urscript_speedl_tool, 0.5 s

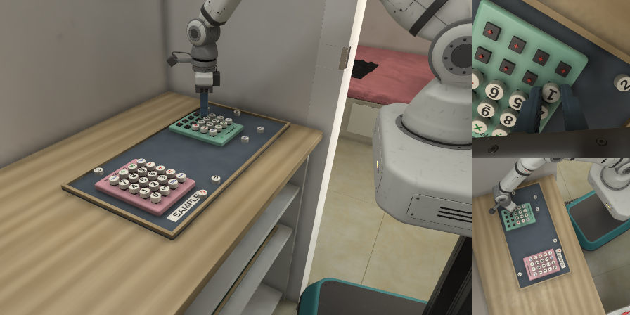R -76 433 997, 1 100 0, -8 0 100, 21. Base. Camera 482, 2 51 86, 100 -4 0

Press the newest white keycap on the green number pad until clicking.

speedl(in_tool([0.002, 0.000, -0.013, 0.00, 0.00, 0.00]), a=5)
rq_move(188)
set_base([0.000, 0.000, 0.000])
